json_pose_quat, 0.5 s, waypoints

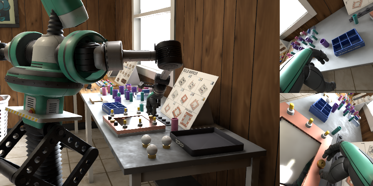R 532 -107 817, 0 -2 -100, 49 87 -2, 31, tips 15 23 124, 24 70 125, 6 70 125, -10 40 66, -21 39 60. L 441 358 915, 1 0 -100, -98 17 -1, 61, tips 15 -9 125, 24 -85 125, 6 -84 125, -10 -41 66, -21 -39 60. Base. Camera -628 -1108 1222, 72 67 -19, 68 -73 -1
{"right": {"position": [0.532, -0.107, 0.817], "rotation": [0.004, 0.252, 0.968, -0.009], "gripper": 0.031, "thumb": [0.015, 0.023, 0.124], "index": [0.024, 0.070, 0.125], "middle": [0.006, 0.070, 0.125], "ring": [-0.010, 0.040, 0.066], "little": [-0.021, 0.039, 0.060]}, "left": {"position": [0.441, 0.358, 0.915], "rotation": [0.002, -0.643, 0.766, -0.005], "gripper": 0.061, "thumb": [0.015, -0.009, 0.125], "index": [0.024, -0.085, 0.125], "middle": [0.006, -0.084, 0.125], "ring": [-0.010, -0.041, 0.066], "little": [-0.021, -0.039, 0.060]}, "base": [0.000, 0.000, 0.000]}

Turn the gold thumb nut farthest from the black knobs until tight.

{"right": {"position": [0.531, -0.105, 0.818], "rotation": [0.002, -0.182, 0.983, 0.001], "thumb": [0.015, 0.024, 0.124]}, "left": {"position": [0.441, 0.357, 0.915], "middle": [0.006, -0.085, 0.126]}, "base": [0.000, 0.000, 0.001]}
